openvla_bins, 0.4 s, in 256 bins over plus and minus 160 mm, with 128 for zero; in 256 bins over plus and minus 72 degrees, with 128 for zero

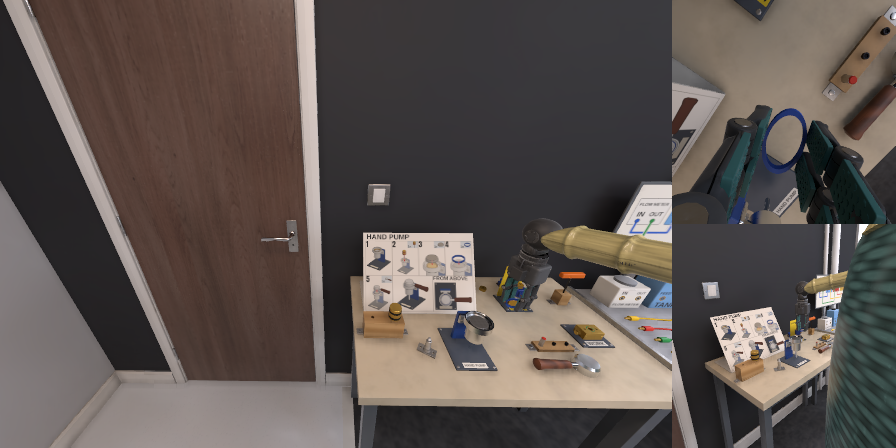R 562 237 744, 1 90 43, 32 40 -86, 34. Base. Camera 1483, 0 -91 -42

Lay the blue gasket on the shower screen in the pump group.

65 121 92 128 167 146 75 128 128 128
